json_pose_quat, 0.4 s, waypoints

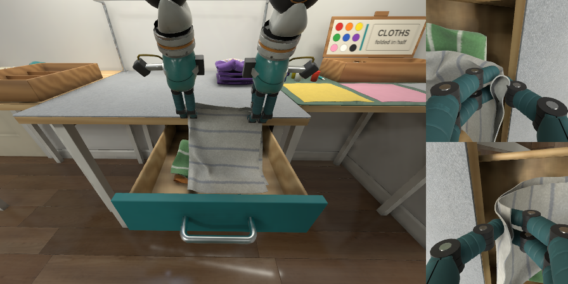R 542 -103 821, 41 -1 -91, -91 1 -41, 0, tips 0 0 143, 12 14 145, -12 13 146. L 544 57 825, 41 -1 -91, 91 -1 41, 0, tips 0 7 147, 12 -6 149, -12 -6 148. Base. Head 0 35. Camera 190 0 977, 82 0 -57, 0 -100 0
{"right": {"position": [0.542, -0.103, 0.821], "rotation": [0.143, -0.686, 0.697, -0.150], "gripper": 0.000, "thumb": [0.000, 0.000, 0.143], "index": [0.012, 0.014, 0.145], "middle": [-0.012, 0.013, 0.146]}, "left": {"position": [0.544, 0.057, 0.825], "rotation": [0.152, 0.694, 0.689, 0.145], "gripper": 0.000, "thumb": [0.000, 0.007, 0.147], "index": [0.012, -0.006, 0.149], "middle": [-0.012, -0.006, 0.148]}, "base": [0.000, 0.000, 0.000], "head": [0.000, 0.612]}

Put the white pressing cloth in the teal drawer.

{"right": {"position": [0.487, -0.107, 0.745], "rotation": [0.138, -0.688, 0.698, -0.141], "thumb": [0.000, 0.012, 0.137], "index": [0.012, 0.005, 0.142], "middle": [-0.012, 0.002, 0.141]}, "left": {"position": [0.485, 0.055, 0.751], "rotation": [0.144, 0.696, 0.689, 0.141], "thumb": [0.000, -0.013, 0.137], "index": [0.012, 0.012, 0.140], "middle": [-0.012, 0.009, 0.141]}}
